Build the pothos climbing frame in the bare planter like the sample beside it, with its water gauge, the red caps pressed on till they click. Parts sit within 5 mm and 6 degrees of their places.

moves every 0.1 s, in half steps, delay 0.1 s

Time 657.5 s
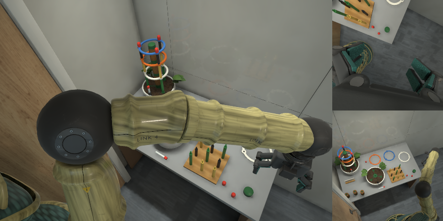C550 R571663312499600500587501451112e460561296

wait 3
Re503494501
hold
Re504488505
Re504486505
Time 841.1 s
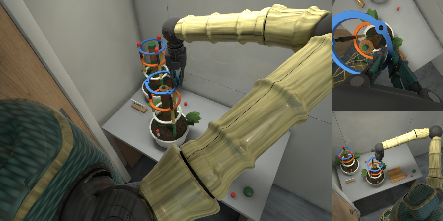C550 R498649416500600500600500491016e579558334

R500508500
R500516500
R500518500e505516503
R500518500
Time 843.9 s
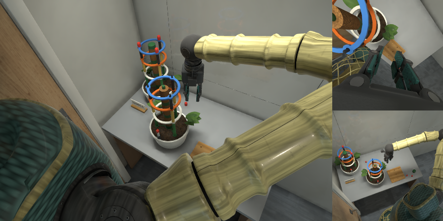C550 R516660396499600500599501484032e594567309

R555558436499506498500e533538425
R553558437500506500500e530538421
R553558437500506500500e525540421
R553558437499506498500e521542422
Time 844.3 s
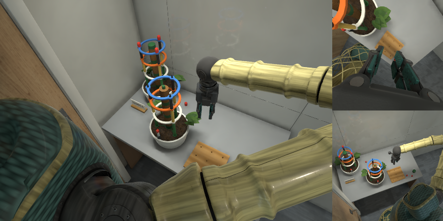C550 R528673382499600500598501479032e601576291

R553558437499506498500e517540421
R554556439500506500500e513542416
R553558437500506500500
R553558435499508498500
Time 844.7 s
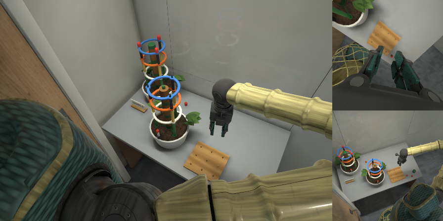C550 R541687368499600501597501475032e604586272

R553556437499506498500
R554556439500506500500
R555558436500506500500
R553558435499506498500
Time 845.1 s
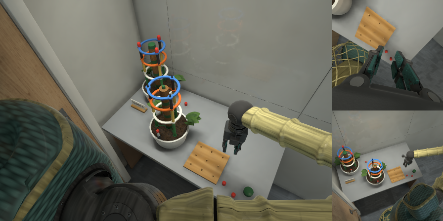C550 R553700354499600501595501470032e604594253

R552558439499506498500
R553562441499506498500
R549568443500506500500
R544574448500506500500
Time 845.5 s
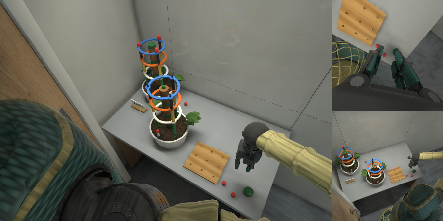C550 R565714340499600500594501466032e601601238

R537580457499506498500
R531586465499506498500
R520582477500506500500
R512576484500506500500e507506542
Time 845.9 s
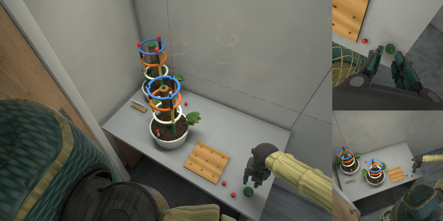C550 R573732331499600500592501461032e601602240

R504560492
R499544498
R500520500
R498504501
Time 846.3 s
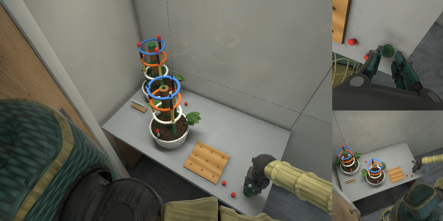C550 R574745330499600500591501459032e603603248

hold
hold
hold
hold
